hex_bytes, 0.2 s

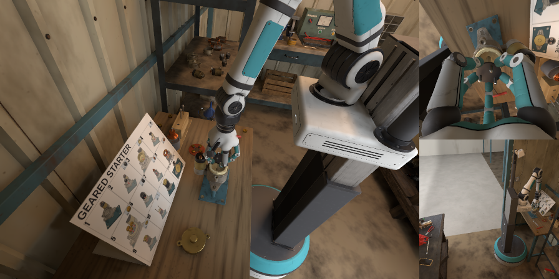R 84 541 462, 1 100 1, -16 -1 99, 43, tips 0 -30 146, 28 -9 146, 17 24 147, -18 24 146, -28 -10 146. Camera 1498, 6 70 72, 100 -8 0

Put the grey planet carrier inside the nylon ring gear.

7FE7F9904800800800D17800800800800800800800800800800800800800800800
